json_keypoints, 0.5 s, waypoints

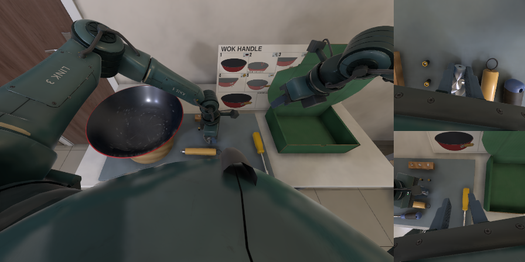R 469 -172 1055, 37 19 -91, 46 -89 0, 34. L 440 7 837, 0 -21 -98, -100 -2 0, 21. Base. Head 12 55. Camera 100 15 1365, 56 12 -82, 21 -98 0
{"right": {"points": [424.4, -194.9, 1164.4, 456.9, -148.2, 1055.4, 481.6, -195.8, 1055.6]}, "left": {"points": [440.5, 31.7, 954.5, 420.2, 6.6, 837.2, 460.8, 7.2, 837.0]}, "base": [0.0, 0.0, 0.000], "head": [0.210, 0.961]}

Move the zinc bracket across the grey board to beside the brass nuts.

{"left": {"points": [440.3, 31.0, 951.1, 421.4, 5.8, 833.8, 459.1, 6.4, 833.7]}, "base": [-0.2, 0.0, 0.000]}
